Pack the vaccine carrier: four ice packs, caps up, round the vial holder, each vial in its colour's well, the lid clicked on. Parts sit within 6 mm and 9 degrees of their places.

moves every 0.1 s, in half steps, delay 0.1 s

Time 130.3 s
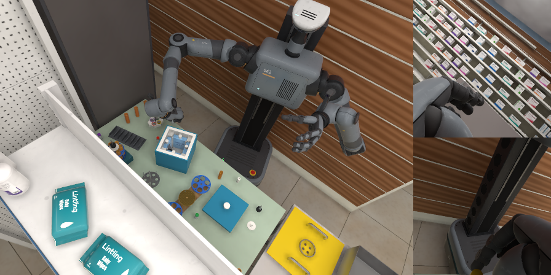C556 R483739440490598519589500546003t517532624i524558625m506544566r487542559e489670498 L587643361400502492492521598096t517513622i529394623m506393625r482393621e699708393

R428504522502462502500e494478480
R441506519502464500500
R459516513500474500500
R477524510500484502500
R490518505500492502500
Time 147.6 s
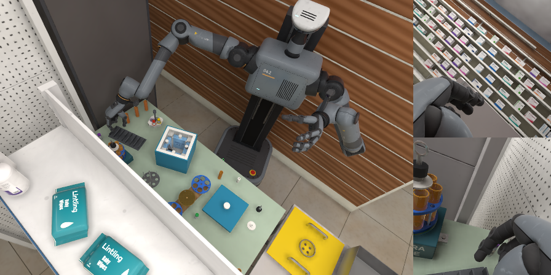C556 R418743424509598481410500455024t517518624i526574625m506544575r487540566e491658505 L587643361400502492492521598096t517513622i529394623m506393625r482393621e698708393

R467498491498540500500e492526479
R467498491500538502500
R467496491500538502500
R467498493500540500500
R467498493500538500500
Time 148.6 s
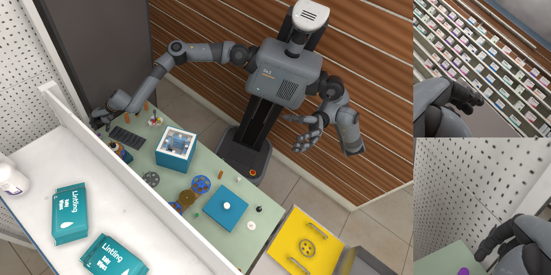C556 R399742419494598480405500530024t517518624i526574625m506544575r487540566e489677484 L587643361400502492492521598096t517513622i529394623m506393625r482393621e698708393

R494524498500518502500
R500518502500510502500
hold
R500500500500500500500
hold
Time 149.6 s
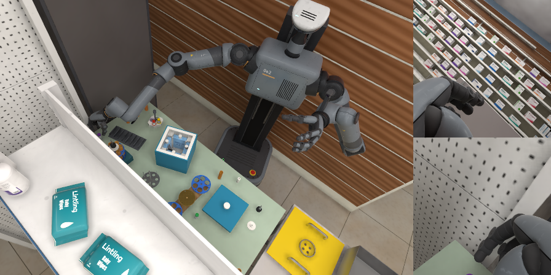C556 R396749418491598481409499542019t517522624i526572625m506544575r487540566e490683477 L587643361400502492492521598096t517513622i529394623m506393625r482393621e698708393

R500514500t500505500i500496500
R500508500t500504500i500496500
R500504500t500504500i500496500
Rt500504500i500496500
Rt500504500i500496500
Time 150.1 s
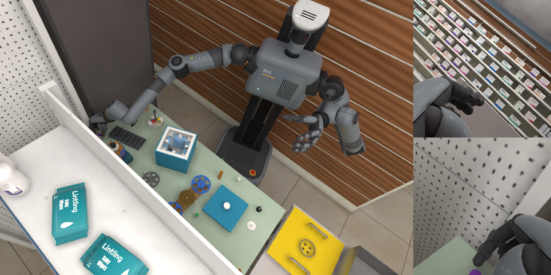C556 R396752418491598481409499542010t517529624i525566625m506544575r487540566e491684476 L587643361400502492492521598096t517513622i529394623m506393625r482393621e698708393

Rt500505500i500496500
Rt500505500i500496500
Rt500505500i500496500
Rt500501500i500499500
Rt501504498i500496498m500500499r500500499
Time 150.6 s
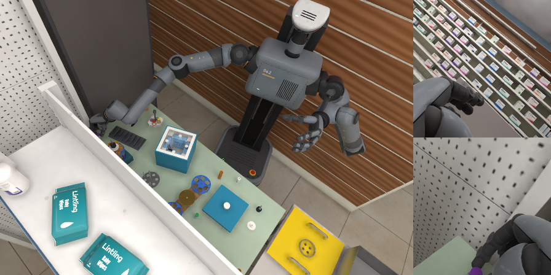C556 R396752418491598481409499541002t517534624i525562625m506544575r487540566e491684476 L587643361400502492492521598096t517513622i529394623m506393625r482393621e698708393

R500498500t501506498i500495498m500500497r500500497
R502484502t501507498i500494498
R506468504498496500500m500500497r500500497
R525466514498484500500m500500497r500500497e489458567
R546468526500470500500m500500497r500500497
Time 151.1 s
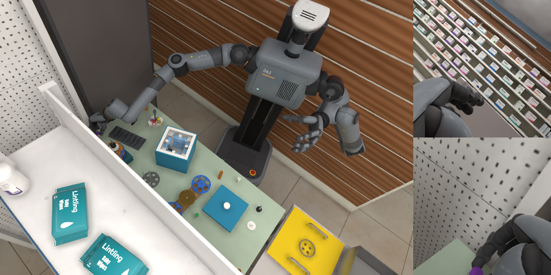C556 R397748418491598480408499539001t516535623i525561624m506544571r487540563e489679483 L587643361400502492492521598096t517513622i529394623m506393625r482393621e698708393

R563468537502464500500m500500497
R571464538500462500500m500500497r500501498
R573466540500462498500
R575468540500462498500
R575468540500460498500
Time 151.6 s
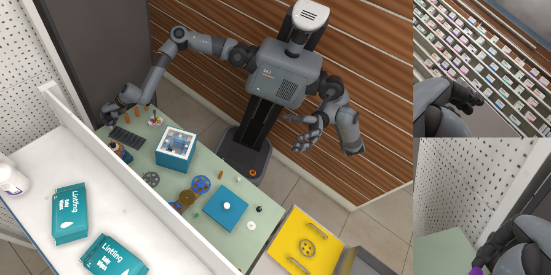C556 R413740428496598479401498510001t516535623i525561624m506544567r487541560e491660504 L587643361400502492492521598096t517513622i529394623m506393625r482393621e698708393

R574470544500460498500
R574472544500462498500
R574474544500462498500
R572478546500462496500
R570484549502464496500
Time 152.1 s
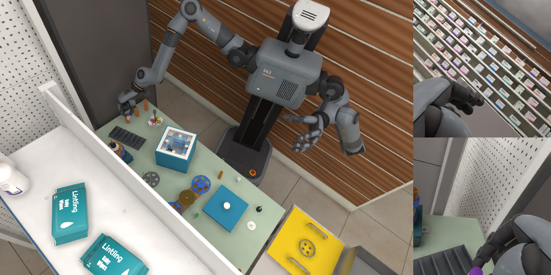C556 R433732439503598479403497474001t516535623i525561624m506544567r487541560e502631510 L587643361400502492492521598096t517513622i529394623m506393625r482393621e698708393

R564498547500468498500
R557512540500472498500
R553526532500470496500
R538546523500470496500
R525560512500468498500
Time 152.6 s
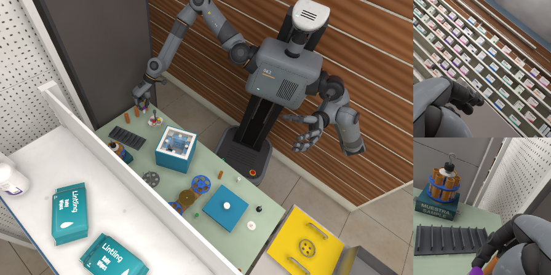C556 R449732450510598481415498447001t516535623i525561624m506544567r487541560e511631525 L587643361400502492492521598096t517513622i529394623m506393625r482393621e698708393

R518558503500474498500
R518546497500484498500
R512528497500492500500
R506510498
hold
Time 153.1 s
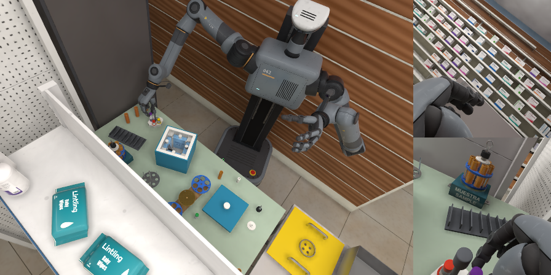C556 R455745451514598484428499431001t516535623i525561624m506544567r487541560e510643530 L587643361400502492492521598096t517513622i529394623m506393625r482393621e698708393

hold
hold
R502500498
R506504496
R506508496
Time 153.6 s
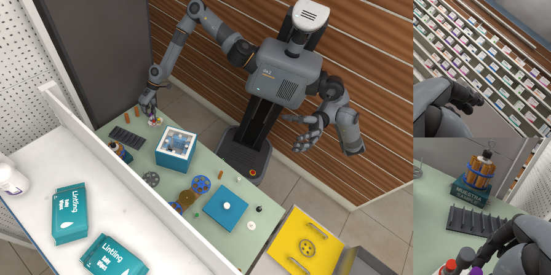C556 R455745451514598484428499431001t516535623i525561624m506544567r487541560e510643530 L587643361400502492492521598096t517513622i529394623m506393625r482393621e698708393

R502512498
R500516500
R500514500
R500508498
R502506500
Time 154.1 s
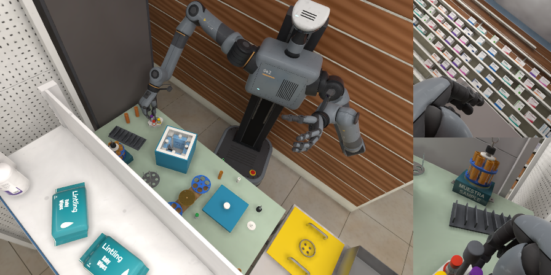C556 R456748450514598484428499431001t516535623i525561624m506544567r487541560e509646530 L587643361400502492492521598096t517513622i529394623m506393625r482393621e698708393

hold
R500502502
hold
R500502500
Rt503506499i500494499m500501499r500501499
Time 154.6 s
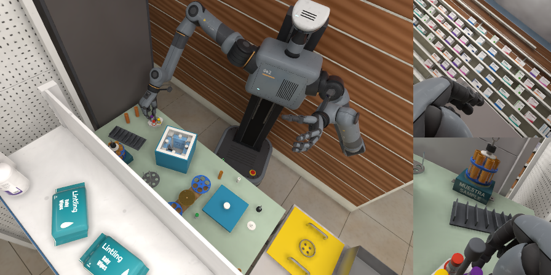C556 R456749450514598484428499431001t516535623i525561624m506544567r487541560e509647530 L587643361400502492492521598096t517513622i529394623m506393625r482393621e698708393

hold
hold
hold
R500502500 L500502500
R500504500 L500506500
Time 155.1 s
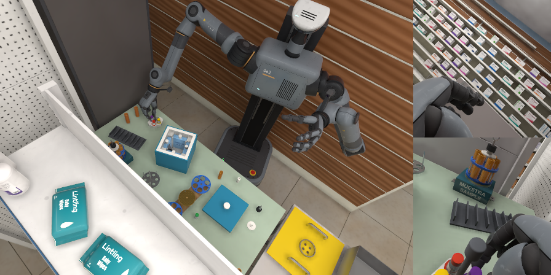C556 R456749450514598484427499431002t518535624i525561625m506545566r487542559e508647530 L587643361400502492492521598096t517513622i529394623m506393625r482393621e698708393

R502506500 L500506500
R500506500 L500506500
R500506500 L500504500
hold
hold
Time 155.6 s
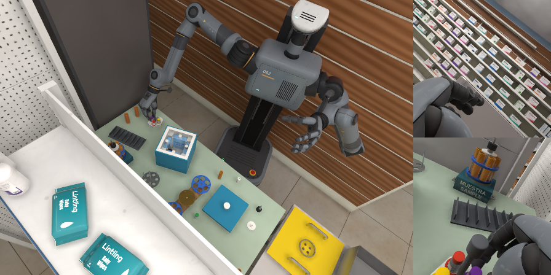C556 R456750450514598484428499431002t518535624i525561625m506545566r487542559e509648530 L587644361400502492492521598096t517513622i529394623m506393625r482393621e698709393

Rt500506498
hold
hold
Rt501503499i500497499
Rt501500500i500500501
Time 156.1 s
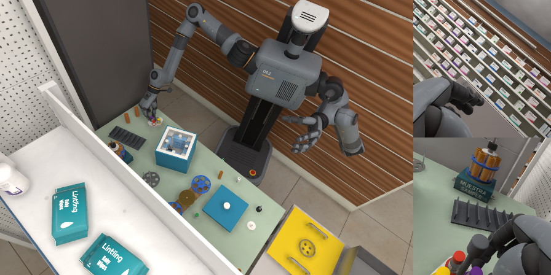C556 R456751450514598484428499431003t517534624i525563626m506545566r487542559e509648530 L587644361400502492492521598096t517513622i529394623m506393625r482393621e698709393

Rt501499500i500501500
Rt500498500i500502500
Rt500497500i500502499
Rt500497500i500503500
Rt500493500i500504500m500499503r500499503
Rt500495500i500502500m500500505r500499505
Rm500500506r500499505
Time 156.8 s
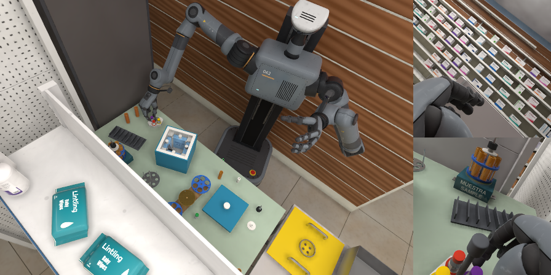C556 R456751450514598484428499431011t517528624i525567625m506544568r487541561e509648530 L587644361400502492492521598096t517513622i529394623m506393625r482393621e698709393

Rm500500506r500499505
hold
hold
R494478502t500495500i500504500m500500501r500500501
R486456505t500491500i501508500
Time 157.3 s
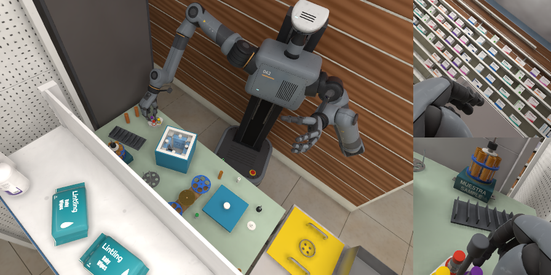C556 R455749451514598484427499431013t517526624i525567625m506544574r487540566e509646530 L587644361400502492492521598096t517513622i529394623m506393625r482393621e698709393

R479438510
R473424510
R472412506502500500500
R480406496e523442486
R496408478
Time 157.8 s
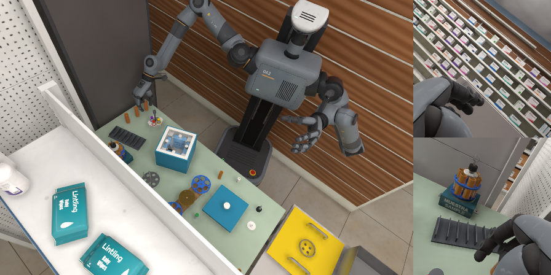C556 R449731452514598484427499431024t517518624i526574625m506544574r487540566e512633527 L587644361400502492492521598096t517513622i529394623m506393625r482393621e698709393

R509410463
R520418452
R524424446
R520436452
R515452463e513478487
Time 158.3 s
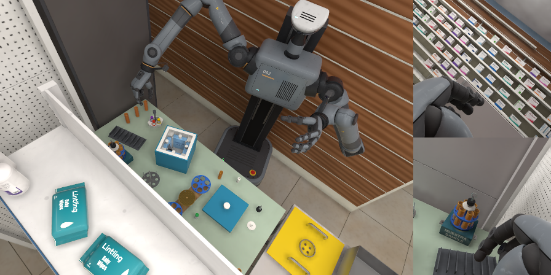C556 R454707440514598484427500432024t517518624i526574625m506544574r487540566e519618520 L587644361400502492492521598096t517513622i529394623m506393625r482393621e698709393

R508474479
hold
hold
hold
hold
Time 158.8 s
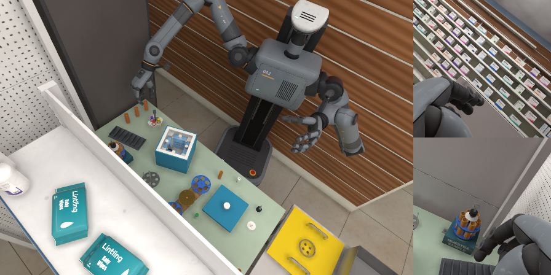C556 R455704438514598484427499431024t517518624i526574625m506544574r487540566e520616519 L587644361400502492492521598096t517513622i529394623m506393625r482393621e698709393

R500500494498498502500
R500500480496498502500
R501502460492496505500
R501502440487496507500
R504500421481494508500
R508498405479494510500
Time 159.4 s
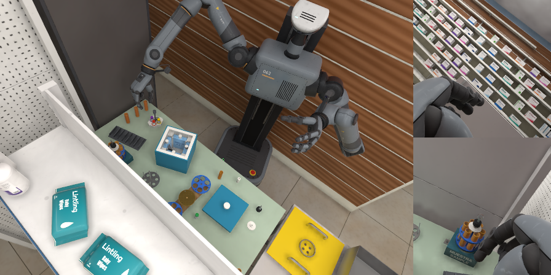C556 R455704429512597478429493430024t517518624i526574625m506544574r487540566e516620519 L587644361400502492492521598096t517513622i529394623m506393625r482393621e698709393

R512496393477496510500
R519492382475498508500
R526486376473500508500e446560474
R534484375472504506500
R542482378476506504500
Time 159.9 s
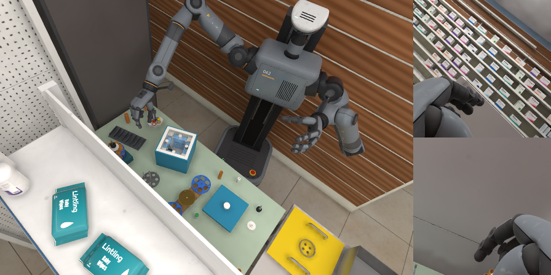C556 R460701395505589455433470432024t517518624i526574625m506544574r487540566e500636512 L587644361400502492492521598096t517513622i529394623m506393625r482393621e698709393

R549476382478508502500
R558478391482512497500
R564480403488512495500
R567484414495510492500e471582434
R567490428503510492500e478586428
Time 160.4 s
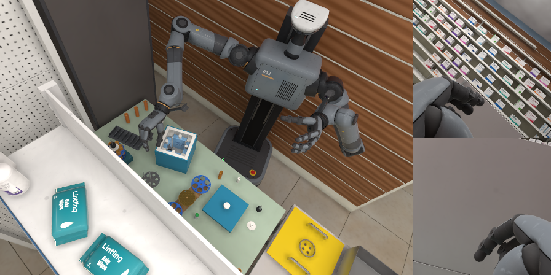C556 R473696368502582442427462443024t517518624i526574625m506544574r487540566e490653500 L587644361400502492492521598096t517513622i529394623m506393625r482393621e698709393

R564500445511508491500e488576425
R563502457517504493500e496566428
R560508469524502494500e504564427
R556510477528498494500e510558429 L502500500
R555512488530494494500e515548433
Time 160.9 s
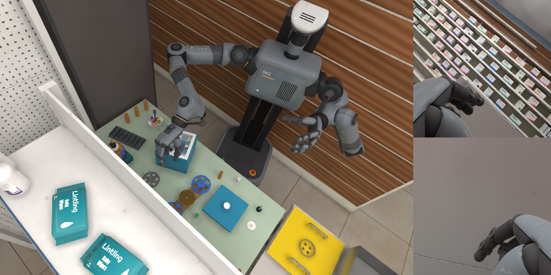C556 R491696354506588453422475443024t517518624i526574625m506544574r487540566e488674480 L587644361400502492492521598096t517513622i529394623m506393625r482393621e698709392

R554514494530490496500e516542445
R548512498526488496500e516532451
R540510501524490496500e517526457
R534508503520490496500e513518467
R526504504514492497500e510512477
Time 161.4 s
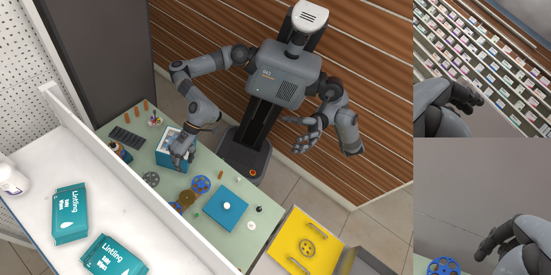C556 R505700353513597477426494433024t517518624i526574625m506544574r487540566e492684465 L587644361400502492492521598096t517513622i529394623m506393625r482393621e699709393

R514502503e507508485
R504500500502498500500
R500500500
hold
hold
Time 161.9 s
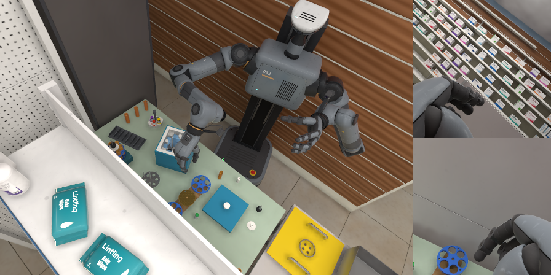C556 R508700354515598484429500429024t517518624i526574625m506544574r487540566e494686462 L587644361400502492492521598096t517513622i529394623m506393625r482393621e699709393

R507516485
R513536467
R518558448
R521572436
R525578432
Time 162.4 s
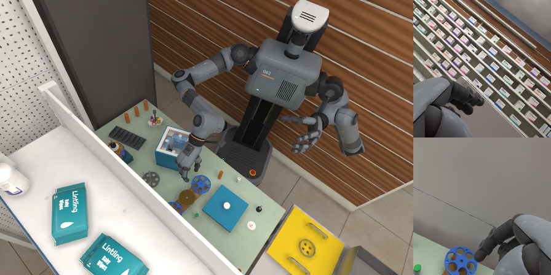C556 R512712344515598485429500429024t517518624i526574625m506544574r487540566e498691454 L587644361400502492492521598096t517513622i529394623m506393625r482393621e699709393

R525580432
R525582432
R523582432
R519584440e543516456
R516582451e539514465
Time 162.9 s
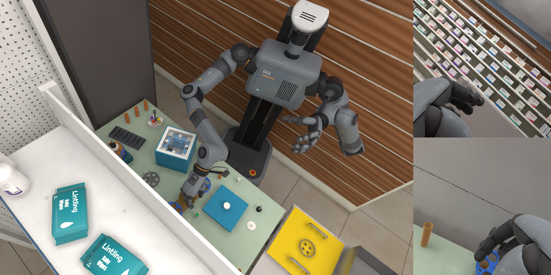C556 R519734326515598485429500429024t517518624i526574625m506544574r487540566e510697440 L587644361400502492492521598096t517513622i529394623m506393625r482393621e699709393

R508570471
R501552490
R498530500
hold
hold
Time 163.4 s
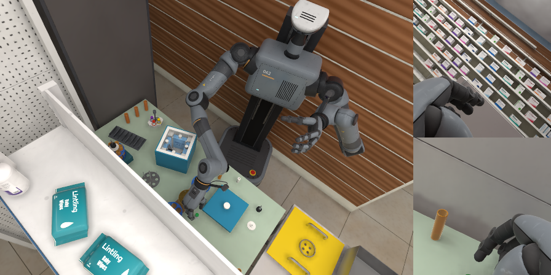C556 R520746322515598485429500429024t517518624i526574625m506544574r487540566e515700438 L587644361400502492492521598096t517513622i529394623m506393625r482393621e699709393

hold
R502506496t500507500i499494500
R502514494
R502520496
R500520498t500505500i499494500
R500516500t500504500i499494500
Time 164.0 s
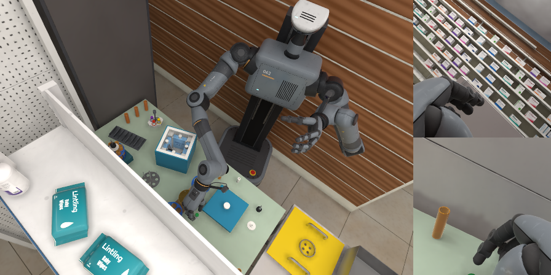C556 R520749321515598484429500429015t517525624i525569625m506544574r487540566e516701437 L587644361400502492492521598096t517513622i529394623m506393625r482393621e699709393

R500510500t500504500i499494500
R500504500t500504500i499494500
Rt500505500i499494500
Rt500505500i499494500
Rt500505500i499493500
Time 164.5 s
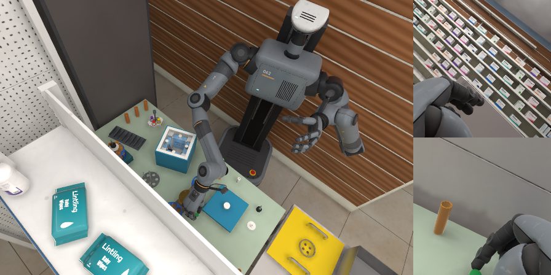C556 R520751321515598484429500429005t517531624i525560626m506544574r487540566e517701437 L587644361400502492492521598096t517513622i529394623m506393625r482393621e699709393

Rt500503499i499496498
Rt501506498i500493497m500500498r500500498
Rm500500497r500500497
Rt501509498i499492498
R500496502m500500497r500500497
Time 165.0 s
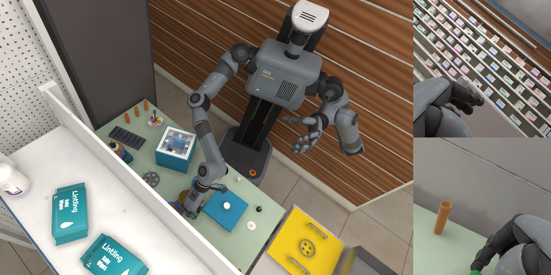C556 R520751321515598484429500429003t516531624i524558625m506544573r487540565e517701437 L587644361400502492492521598096t517513622i529394623m506393625r482393621e699709393

R496476504498502500500
R491454507498504500500t502507499m500500497r500500497
R479434520500512500500t503506499i500493498m500500497r500501498
R470420532500518500500m500500498e465476519
R461416543500520500500
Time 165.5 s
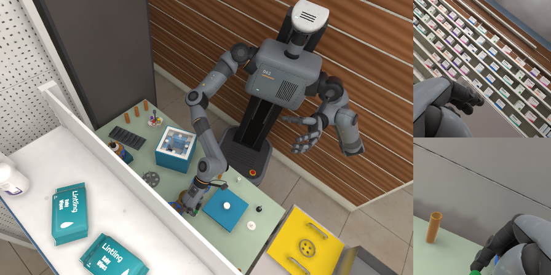C556 R517740324514597483425499434003t516532624i524558626m506544568r487541561e511698440 L587644361400502492492521598096t517513622i529394623m506393625r482393621e699709393

R456418552502520500500
R455426562502520500500
R453432568500520500500t502507498
R452442576500520500500t502508498i499492497
R452450582502520500500i499491497m500500499e462484557
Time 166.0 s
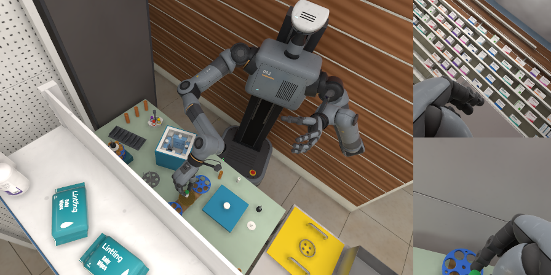C556 R504720340510597480414498449003t516532624i524558626m506544568r487541560e501694451 L587644361400502492492521598096t517513622i529394623m506393625r482393621e699709393

R453460586502520500500r500501499
R453468590502520500500
R453478594502520500500m500500499
R454486598502520500500
R454490598502520500500
